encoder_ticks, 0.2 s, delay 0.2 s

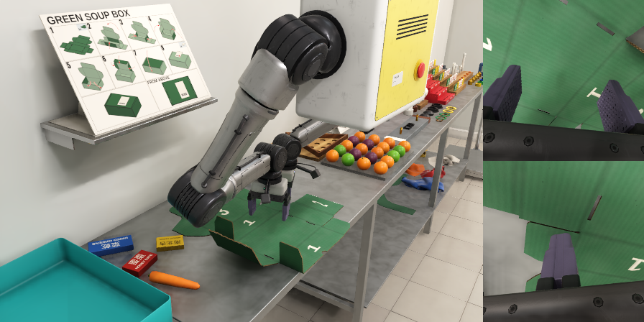R joints 33 41 -85 102 40 -69 40, 335 -190 57, 0 0 -100, -48 88 0, 0. L joints 27 20 -84 109 29 -92 16, 253 10 108, 0 0 -100, 93 36 0, 88. Torso joints 623. Base. Camera -441 942 763, 60 -70 -39, -76 -65 0
2426,2516,1086,3207,2500,1260,2502,0,2355,2275,1090,3287,2378,1005,2226,88,623,0,0,2048

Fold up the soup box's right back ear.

2390,2555,1189,3142,2548,1287,2675,0,2404,2219,996,3166,2401,1102,1977,94,623,0,0,2048
